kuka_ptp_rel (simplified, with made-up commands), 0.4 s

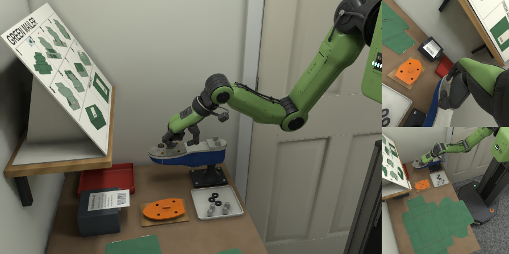R joints 13 17 109 -87 6, 527 -293 957, -3 -22 -97, 99 -15 0, 18, tips 17 23 107, 17 70 108, 7 43 74, -10 40 66. Torso joints 794. Base. Camera 775 568 1494, -27 -84 -46, -95 31 0

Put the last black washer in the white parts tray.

PTP_REL {A1 7.17, A2 4.65, A3 -13.31, A4 3.72, A5 2.88}
GRIP(17.6)
